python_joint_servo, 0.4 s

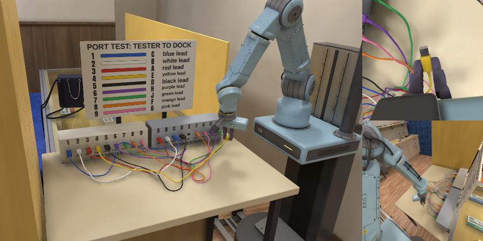R joints -29 36 -25 129 8 33 121, 419 36 90, -15 -13 -98, -68 73 0, 14. Torso joints 588. Base. Camera 1057 973 599, -39 -84 -38, -91 41 5
arm.servo_j([-0.498, 0.634, -0.428, 2.243, 0.138, 0.572, 2.109])
arm.gripper.move(0.014)
torso.move(0.588)
base.move(0.000, 0.000, 0.000)

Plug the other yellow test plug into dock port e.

arm.servo_j([-0.444, 0.659, -0.399, 2.139, 0.007, 0.588, 1.921])
arm.gripper.move(0.000)
